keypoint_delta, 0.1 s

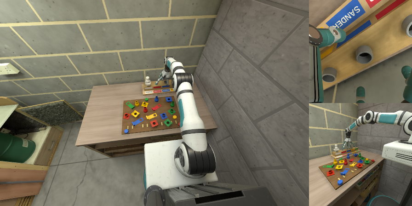R 121 755 825, -1 99 10, -15 -10 98, 127, tips 0 -47 147, 111 -36 130, 49 68 147, -49 68 147, -111 -36 130. Base. Head -7 54. Camera 876, 0 81 58, 100 0 0

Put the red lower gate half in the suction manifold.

R499509505498503500497498508t500500500i500500500m500500500r500500500l500500500 B500500500
